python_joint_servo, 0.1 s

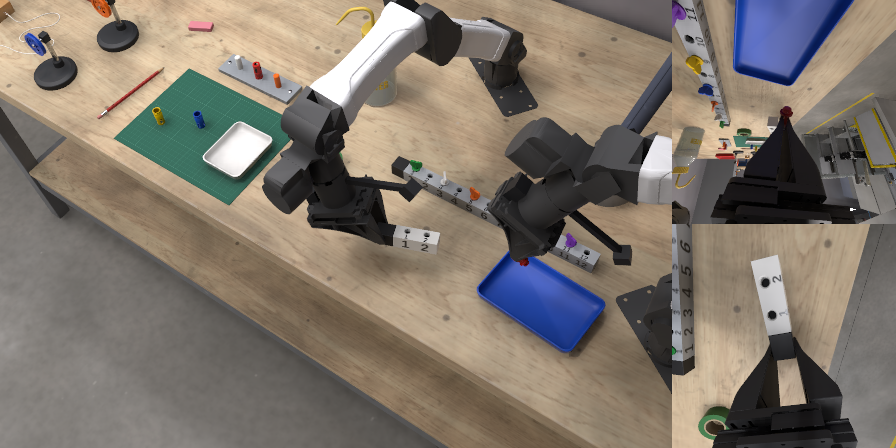R joints 30 51 48 83 73 62, 400 1 66, -19 23 -95, 54 84 9, 24. L joints 48 -27 128 48 98 -3, 239 142 121, 44 -28 -85, 71 69 15, 2. Camera 573 644 1070, -9 -56 -82, -95 29 -10
right.servo_j([0.530, 0.894, 0.840, 1.457, 1.273, 1.085])
right.gripper.move(0.024)
left.servo_j([0.833, -0.472, 2.237, 0.844, 1.714, -0.044])
left.gripper.move(0.002)

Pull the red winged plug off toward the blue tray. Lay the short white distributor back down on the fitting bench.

right.servo_j([0.566, 1.082, 0.624, 1.567, 1.344, 0.978])
right.gripper.move(0.014)
left.servo_j([0.800, -0.427, 2.249, 0.949, 1.603, 0.066])
left.gripper.move(0.000)
